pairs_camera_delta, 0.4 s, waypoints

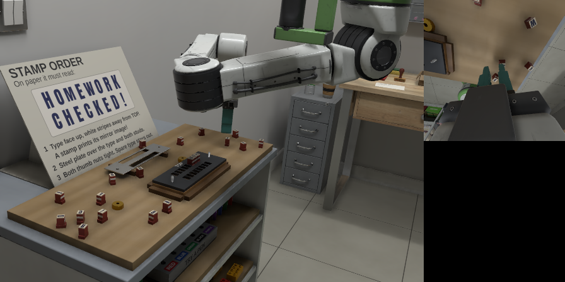R 41 -39 1254, -7 93 35, 4 -35 94, 21. Base. Camera 487, 7 -93 -35

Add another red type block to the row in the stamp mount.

position x=+14 y=+1 z=+18 rotation rx=-0.3 ry=+6.9 rz=+2.3 | base forward=+0 left=+0 turn_left=+0.0
